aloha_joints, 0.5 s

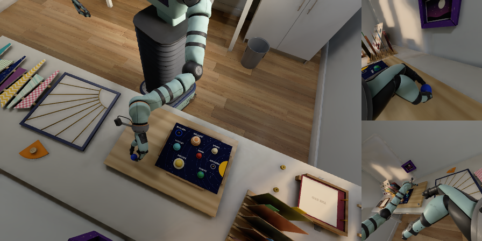R joints 49 57 -23 126 -97 60 -117, 394 -41 329, -45 86 -24, 88 38 -28, 81, tips 13 -10 103, 18 89 104, 3 90 105. L joints 44 41 -14 65 26 -79 132, 669 478 72, 59 -6 -80, -10 -99 0, 11, tips 13 -22 104, 13 -54 105, 6 -37 55. Torso joints 241. Base. Camera 708 705 807, -35 -25 -90, -69 72 7
[0.762, 0.718, -0.240, 1.140, 0.458, -1.383, 2.295, 0.14, 0.013, -0.022, 0.104, 0.013, -0.054, 0.105, 0.006, -0.037, 0.055, 0.854, 0.987, -0.401, 2.196, -1.697, 1.042, -2.039, 1.00, 0.013, -0.010, 0.103, 0.018, 0.089, 0.104, 0.003, 0.090, 0.105, 0.241, 0.000, 0.000, 0.000]

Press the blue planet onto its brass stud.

[0.410, 0.783, -0.038, 1.651, 0.566, -1.717, 2.467, 0.00, 0.014, -0.034, 0.101, 0.015, -0.042, 0.102, 0.006, -0.038, 0.052, 0.856, 0.987, -0.402, 2.195, -1.697, 1.043, -2.039, 1.00, 0.013, -0.010, 0.103, 0.018, 0.089, 0.104, 0.003, 0.090, 0.105, 0.241, 0.000, 0.000, 0.000]
